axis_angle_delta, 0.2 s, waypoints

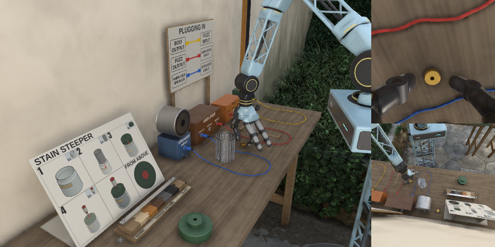R 487 -240 35, 0 0 -100, -76 65 0, 45, tips 0 -36 176, 30 125 157, 0 33 178, -30 125 157. Camera 452 1069 690, 21 -89 -40, -97 -22 -3

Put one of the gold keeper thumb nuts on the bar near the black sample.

position: 0.1 -0.1 -0.5; rotation: -0.79 -0.49 -0.37 0.1; gripper: 4.6; thumb: 0.0 -0.1 0.1; index: 0.0 0.0 0.0; middle: 0.0 0.0 0.0; ring: 0.0 -0.1 0.1
